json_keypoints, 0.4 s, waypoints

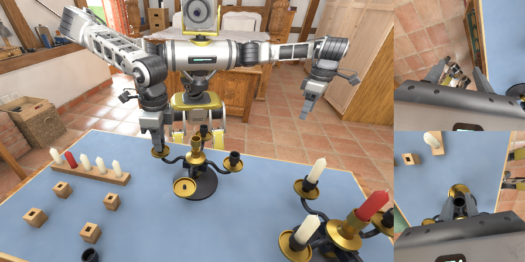R 471 -173 147, 0 0 -100, -98 21 0, 26. L 371 340 166, 0 0 -100, 66 -75 0, 67. Base. Camera 889 -120 488, -80 10 -59, 12 99 1
{"right": {"points": [470.9, -172.9, 266.6, 493.6, -178.1, 146.7, 448.2, -168.5, 146.6]}, "left": {"points": [371.0, 340.3, 285.7, 399.3, 307.6, 165.6, 342.2, 373.2, 165.8]}, "base": [0.0, 0.0, 0.000]}

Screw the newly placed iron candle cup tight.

{"right": {"points": [471.1, -173.1, 267.6, 501.7, -173.2, 147.6, 440.3, -173.5, 147.6]}, "left": {"points": [370.6, 340.3, 285.8, 398.9, 307.6, 165.8, 341.9, 373.1, 165.9]}, "base": [0.0, 0.1, 0.000]}
